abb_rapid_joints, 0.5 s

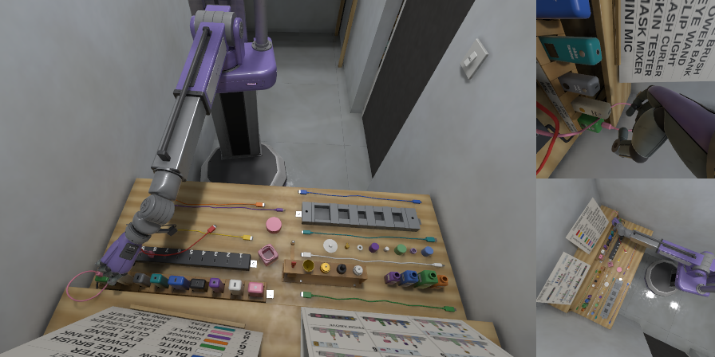R joints 14 81 229 -57 -43 7, 822 -330 152, -11 -79 -61, 99 -15 2, 9, tips 17 28 104, 18 67 105, 6 36 86, -8 32 78, -18 32 70. Torso joints 692. Base. Camera 1065 105 891, -55 4 -83, 9 100 -2
MoveAbsJ [13.6,81.3,228.6,-57.4,-43.2,6.7], vmax, fine, tool0;
g_MoveTo 8.8;
Set_thumb [17.2,27.8,104.1];
Set_index [17.8,67.3,105.4];
Set_middle [6.3,35.9,86.1];
Set_ring [-8.3,31.7,77.9];
Set_little [-18.1,32.2,70.0];
Set_torso [692.0];
Set_base [0.0,0.0,0.0];

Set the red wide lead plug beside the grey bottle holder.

MoveAbsJ [16.8,86.9,197.7,-4.4,-48.6,-40.7], vmax, fine, tool0;
g_MoveTo 8.9;
Set_thumb [17.2,28.4,104.4];
Set_index [17.8,67.1,105.4];
Set_middle [6.2,36.1,86.4];
Set_ring [-8.3,31.6,77.4];
Set_little [-17.7,32.6,70.3];
Set_base [0.1,-0.2,0.0];
